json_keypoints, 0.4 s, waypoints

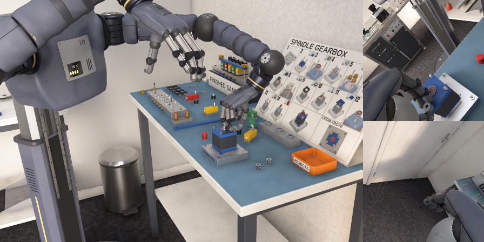R 560 -184 383, 0 0 -100, 100 0 0, 96, tips 15 -12 123, 21 106 124, 4 106 125, -13 107 122, -28 104 102. L 533 199 108, 0 0 -100, 83 56 0, 11, tips 14 -32 124, 24 -59 126, 7 -57 126, -10 -40 66, -21 -39 60. Base. Camera 939 -806 575, -47 80 -38, 87 49 -5
{"right": {"points": [559.7, -184.4, 503.1, 501.6, -184.2, 383.2, 617.6, -184.2, 383.0], "thumb": [14.9, -12.0, 123.1], "index": [21.1, 105.6, 124.2], "middle": [3.9, 106.3, 125.3], "ring": [-12.5, 106.7, 121.6], "little": [-28.1, 104.4, 102.2]}, "left": {"points": [533.9, 198.3, 227.7, 546.1, 207.3, 107.6, 520.6, 189.9, 107.7], "thumb": [14.5, -32.2, 124.4], "index": [24.1, -58.7, 125.7], "middle": [6.5, -57.3, 125.9], "ring": [-9.8, -40.4, 65.7], "little": [-21.0, -38.9, 59.7]}, "base": [0.0, 0.0, 0.000]}

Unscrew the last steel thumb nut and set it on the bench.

{"right": {"points": [559.5, -183.1, 503.4, 501.4, -183.0, 383.5, 617.4, -183.0, 383.4]}, "left": {"points": [533.0, 199.7, 228.3, 533.5, 209.9, 108.3, 531.8, 190.0, 108.2], "thumb": [16.4, -45.6, 120.4], "index": [22.8, -51.5, 123.3], "middle": [6.0, -53.3, 122.9], "ring": [-9.7, -40.4, 61.6], "little": [-20.6, -38.9, 56.2]}, "base": [0.0, -0.1, 0.000]}
